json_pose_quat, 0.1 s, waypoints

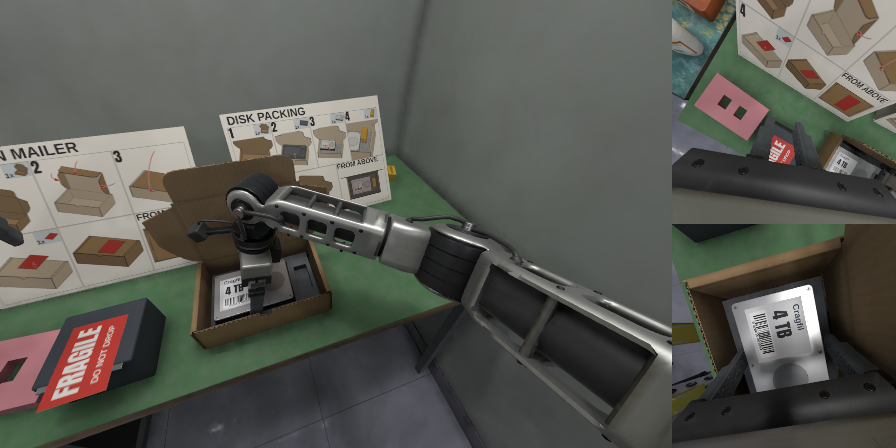R 403 153 43, -7 21 -97, 95 30 0, 106. L 352 435 233, 27 20 -94, 58 -82 -1, 26. Base. Camera 123 -2 461, 74 -2 -68, -3 -100 0
{"right": {"position": [0.403, 0.153, 0.043], "rotation": [0.091, -0.589, -0.800, -0.066], "gripper": 0.106}, "left": {"position": [0.352, 0.435, 0.233], "rotation": [0.055, -0.939, -0.299, -0.163], "gripper": 0.026}, "base": [0.000, 0.000, 0.000]}

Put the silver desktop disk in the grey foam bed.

{"right": {"position": [0.402, 0.153, 0.042], "rotation": [0.090, -0.589, -0.800, -0.069], "gripper": 0.108}, "left": {"position": [0.351, 0.434, 0.232], "rotation": [0.055, -0.939, -0.296, -0.164]}}
